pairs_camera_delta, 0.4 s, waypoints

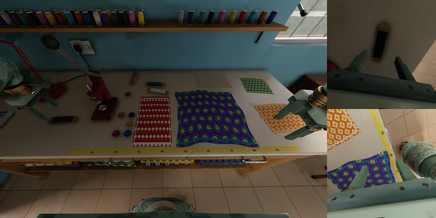R 428 61 385, 0 64 77, -18 76 -63, 72. L -528 7 502, 0 64 77, 6 77 -64, 72. Base. Head 0 50. Camera 619, 0 -64 -77

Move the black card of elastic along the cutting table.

R: position x=+0 y=+0 z=+0 rotation rx=+0.0 ry=+0.1 rz=-0.1 | L: position x=+1 y=+8 z=+13 grip=-5 | base forward=+0 left=+0 turn_left=+0.0
